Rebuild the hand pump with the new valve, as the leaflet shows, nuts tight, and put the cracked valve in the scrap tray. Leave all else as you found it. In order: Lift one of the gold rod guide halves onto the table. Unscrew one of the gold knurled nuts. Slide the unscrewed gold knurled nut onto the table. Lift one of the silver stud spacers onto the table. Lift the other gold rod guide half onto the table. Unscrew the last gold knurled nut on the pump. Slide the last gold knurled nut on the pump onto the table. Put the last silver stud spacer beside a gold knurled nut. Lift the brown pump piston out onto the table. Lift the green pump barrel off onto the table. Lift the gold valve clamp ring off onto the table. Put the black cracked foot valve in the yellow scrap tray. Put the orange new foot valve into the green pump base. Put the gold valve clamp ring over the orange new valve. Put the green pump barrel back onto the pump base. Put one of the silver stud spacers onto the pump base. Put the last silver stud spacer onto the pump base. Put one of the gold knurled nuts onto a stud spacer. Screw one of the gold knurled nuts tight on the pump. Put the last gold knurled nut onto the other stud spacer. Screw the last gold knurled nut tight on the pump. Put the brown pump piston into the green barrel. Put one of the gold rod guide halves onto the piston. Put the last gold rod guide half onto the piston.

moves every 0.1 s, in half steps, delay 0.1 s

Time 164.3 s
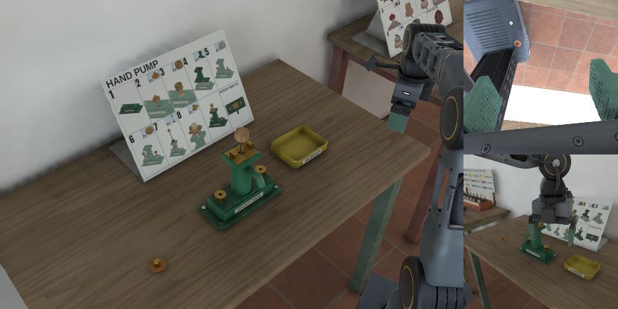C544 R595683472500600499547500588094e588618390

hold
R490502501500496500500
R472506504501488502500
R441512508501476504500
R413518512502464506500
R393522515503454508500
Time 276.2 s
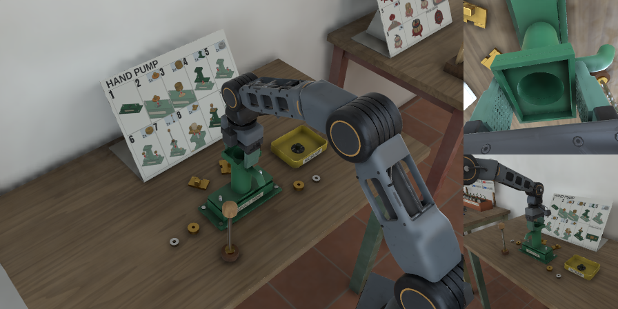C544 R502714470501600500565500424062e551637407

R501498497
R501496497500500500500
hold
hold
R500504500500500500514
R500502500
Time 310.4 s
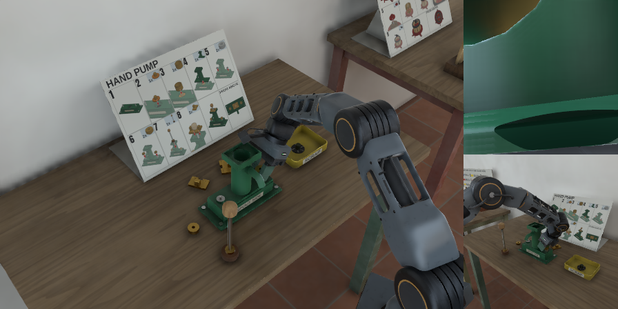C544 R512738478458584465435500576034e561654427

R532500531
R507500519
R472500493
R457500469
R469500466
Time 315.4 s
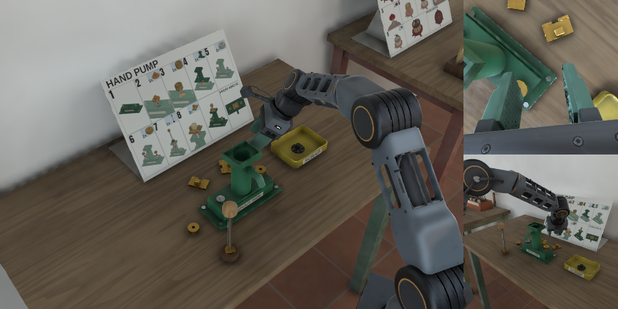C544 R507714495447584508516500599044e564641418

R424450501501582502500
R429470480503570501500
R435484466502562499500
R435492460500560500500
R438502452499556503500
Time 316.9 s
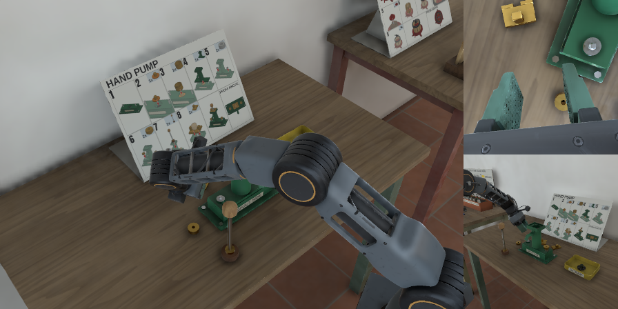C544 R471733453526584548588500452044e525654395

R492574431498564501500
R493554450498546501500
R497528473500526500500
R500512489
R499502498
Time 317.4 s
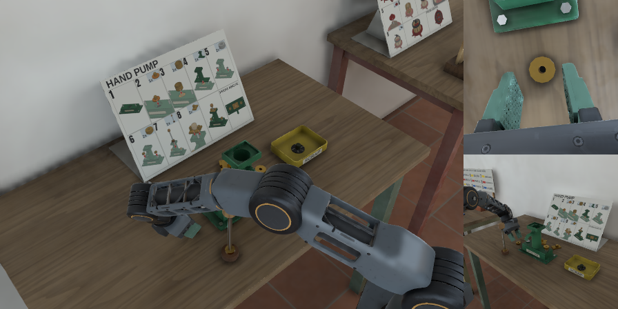C544 R469745442542584536565500424044e518667393

R500498500
hold
R503502503
R509508507
R513514512
R515516512
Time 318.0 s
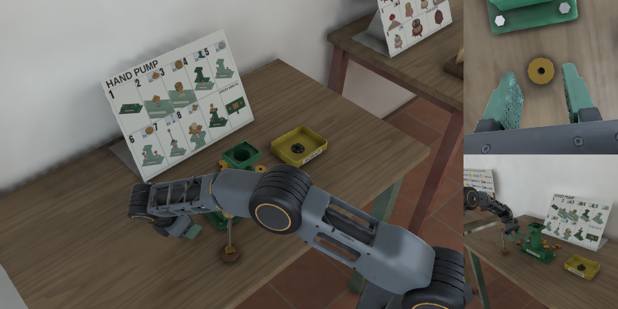C544 R470746443542584535565500424044e518667394

R515516512
R514514510
R510510509
hold
R501500502498500501500
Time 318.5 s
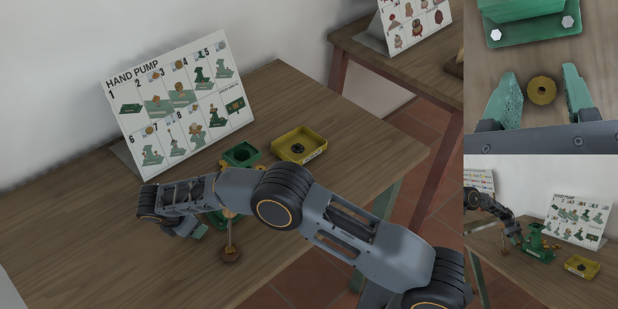C544 R474750445542584536565500424044e519667396

hold
hold
R500500500500500500460
R500500500500500500460
R500500500500500500460
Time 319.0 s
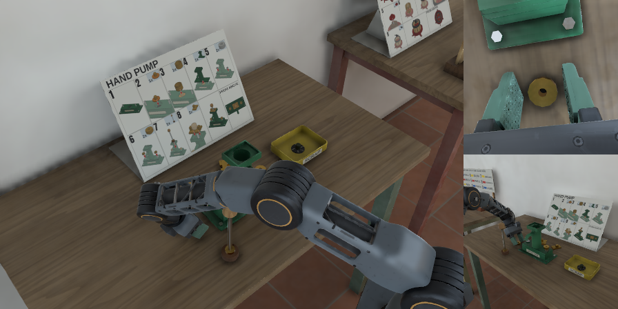C544 R473750445541584535565500424040e519667396

R500500500500500500460
hold
hold
hold
R503488501500498500500
R506470504500496500500
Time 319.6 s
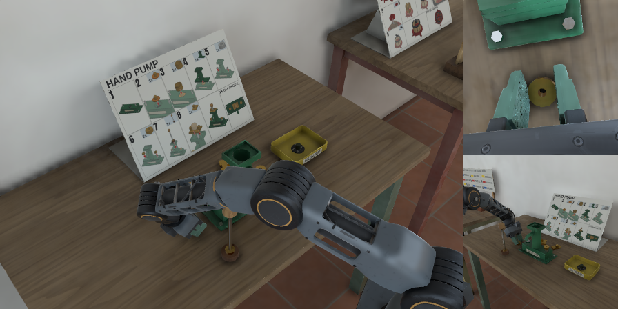C544 R474749445541584535565499424029e519666396

R519448519501486502500
R538428535501474502500
R555424548500468500500
R564430556500464500500
R557458552500470500500
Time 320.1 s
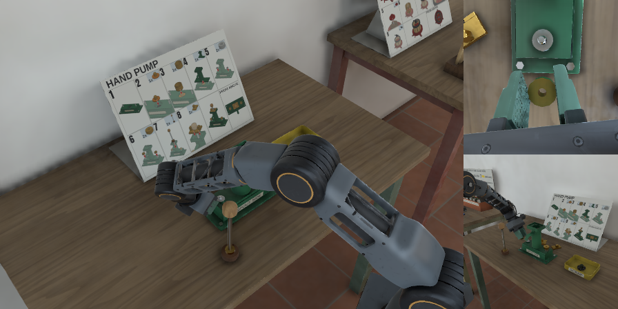C544 R484733455532584543581500441029e531647396

R542488540500482500500
R522508526
hold
R501500502
hold
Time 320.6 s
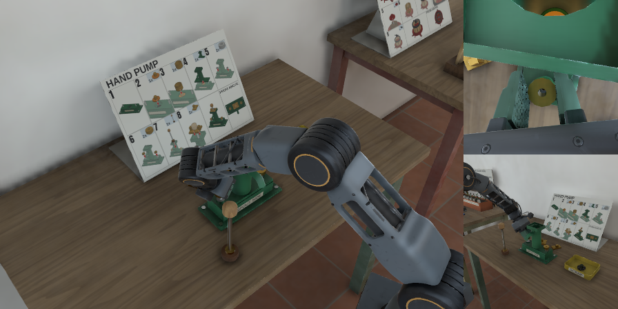C544 R490732461528584546585500448028e535644398

hold
R500502500
R500506500
R500510500502498499500
R500512500
R502512499500500500500
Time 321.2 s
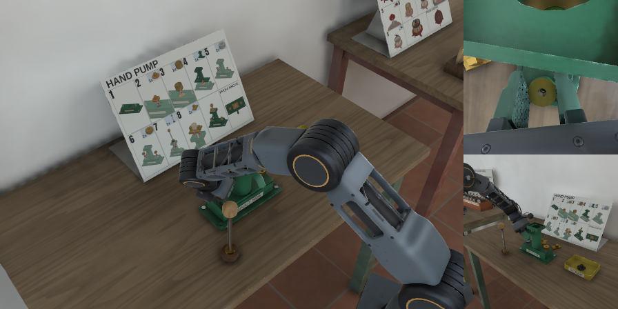C544 R490734461528584547586500448028e534645398

hold
hold
R502504499500512500500
R504504499500524500500
R504504499500532500500
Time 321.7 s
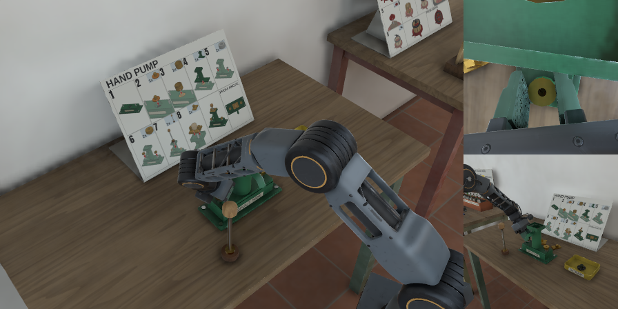C544 R490734461531584544581500441028e533646399

R503504497500536500500
R504504499500536500500
R504504499500530500500
R502504499500518500500
R502504499
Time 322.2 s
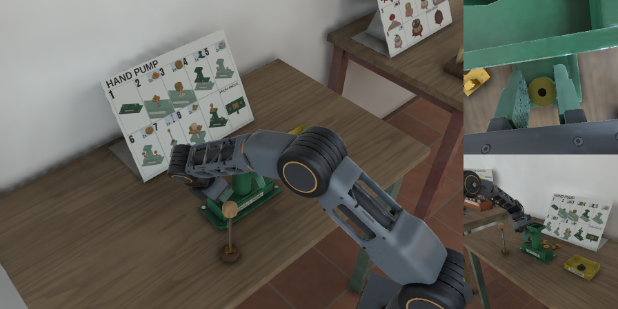C544 R491734460542584534563500422028e531651401

hold
hold
R500500500
hold
hold
hold
R500500500500500500510
R500500500500500500505
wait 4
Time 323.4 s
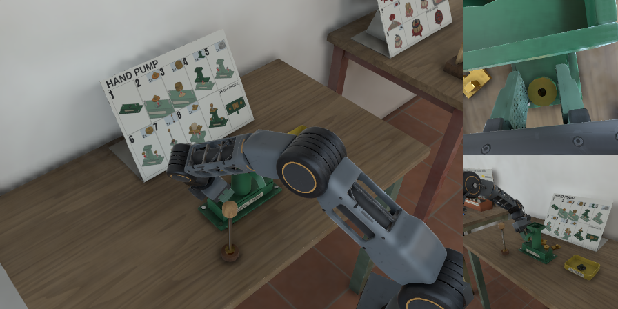C544 R491734460542584534563500422035e531652401

R497502499500498500500
R494510494500496500500
R490514489499494498500
R485516486
R485512488
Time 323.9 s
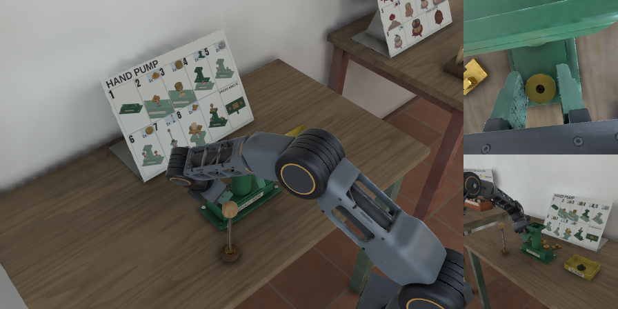C544 R489736459542584535565500424033e529653401

R491506493
hold
hold
R505500496
R511500496501500502500
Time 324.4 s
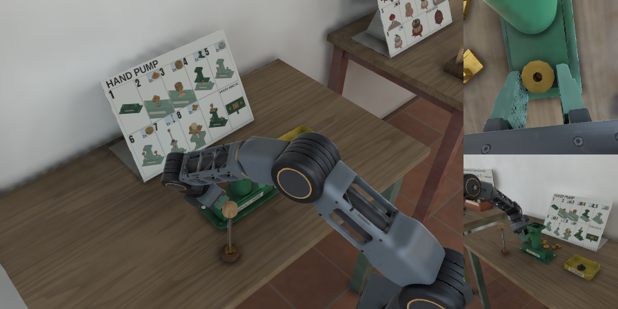C544 R488737457542584535565500424033e529653400

R526500514
R543500531
R533500533
R507500519
R473500490
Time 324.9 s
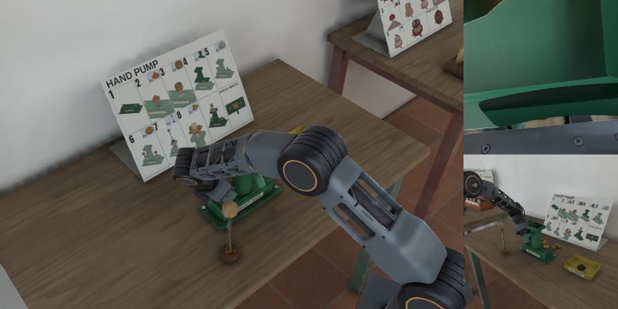C544 R493737463541584536565501424033e531652403

R458500470
R472500468
R497500480
R528500507
R542498530
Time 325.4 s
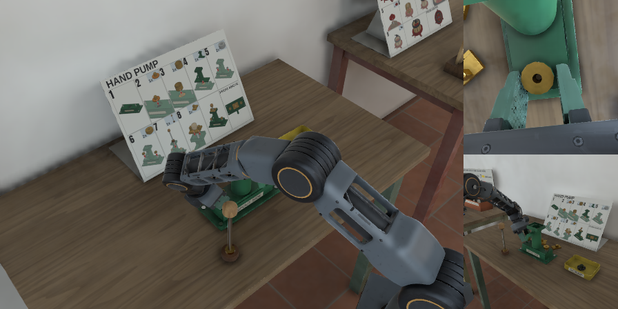C544 R488737458540584536566501425034e530652400

R533500533
R507500519
R474500492
R458500470
R470500468
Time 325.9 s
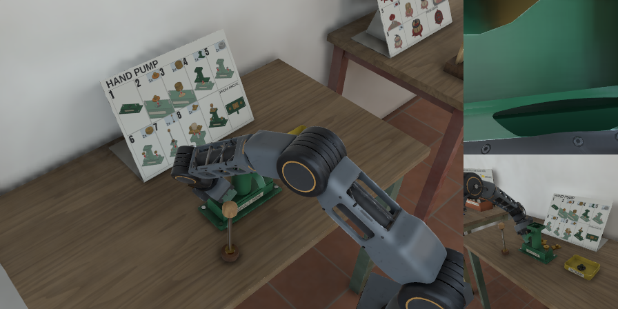C544 R489737460541584535565500424033e529654401

R497500480
R528500507
R542498530
R532500531
R507500519
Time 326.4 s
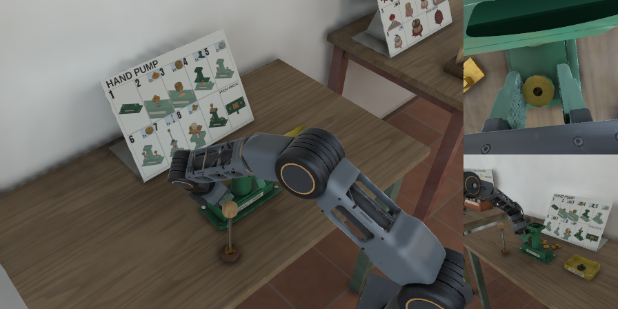C544 R492737461540584536565501424034e531651402

R474500492
R458500470
R472500468
R497500480
R529500509
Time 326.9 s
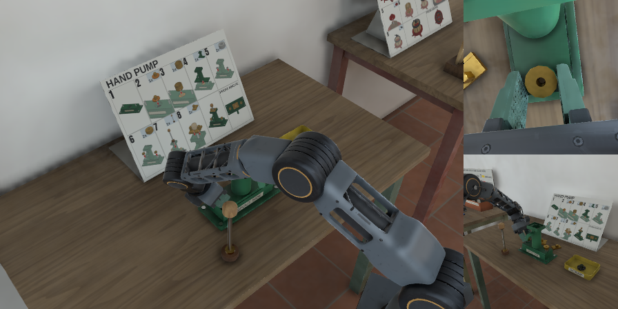C544 R488737458541584536565500424033e529653400

R542500530
R532500531
R507500519499502498500
R474500492
R458500470
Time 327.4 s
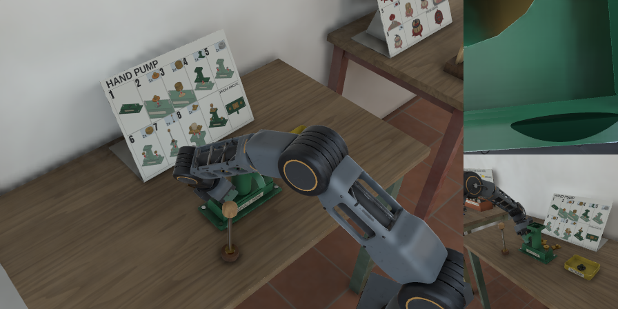C544 R492737463541584535565500424034e530653402

R469500466
R497500480
R531500508
R543500531
R532500531
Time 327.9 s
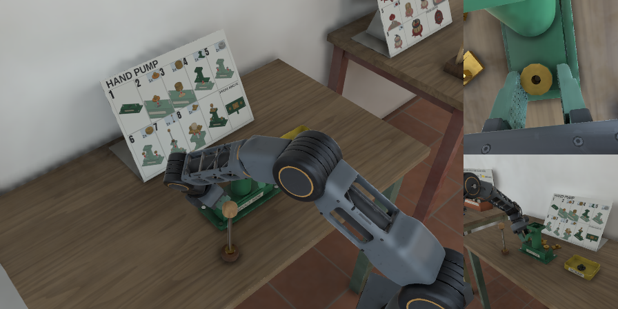C544 R490737460541584536565501424035e531652402

R504500518
R474500492
R458502470
R469500466
R497500480
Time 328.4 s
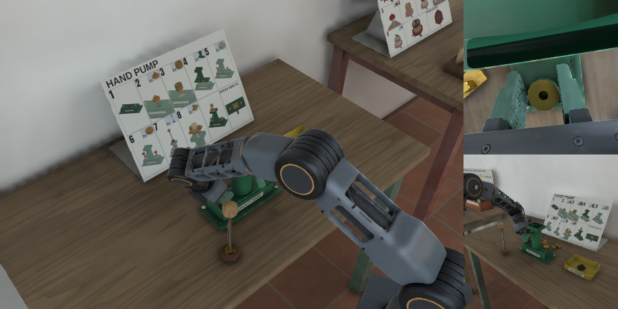C544 R488737459542584535565500424034e529654401

R529500509
R543500531
R532500531
R506500517
R474500492
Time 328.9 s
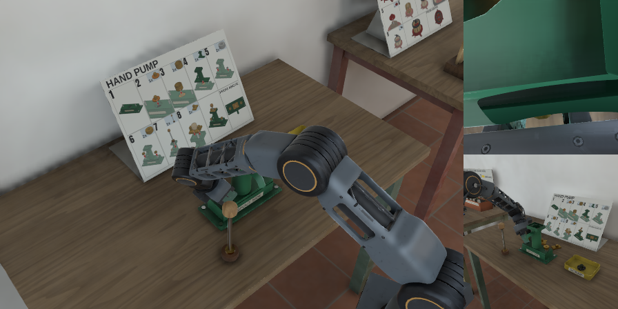C544 R493737463541584535565500424033e531652403

R458500470
R472498468
R497500480
R528500507
R542500530
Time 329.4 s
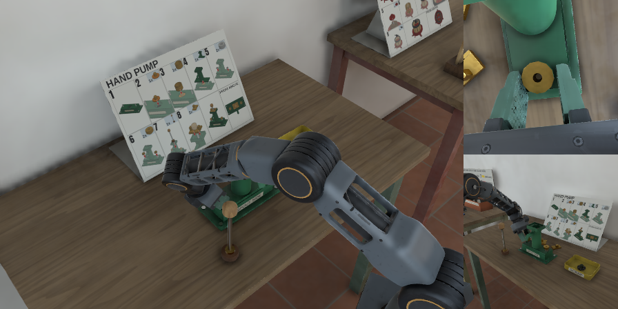C544 R488737458541584536565501424034e530652400

R533500533
R507500519
R474500492
R458500470
R467500472
